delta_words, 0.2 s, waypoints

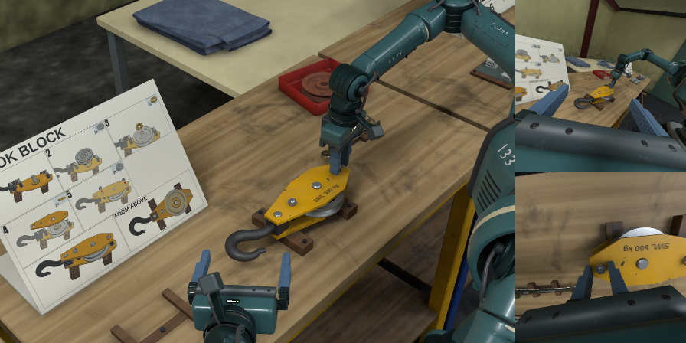R 177 909 1143, -1 100 1, -59 0 -81, 28. L -18 735 693, 13 7 99, 99 -7 -12, 110. Base. Camera 996, 0 63 78, 100 0 0

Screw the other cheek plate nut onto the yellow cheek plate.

R right 0 ccw 25 L right 0 B500500500
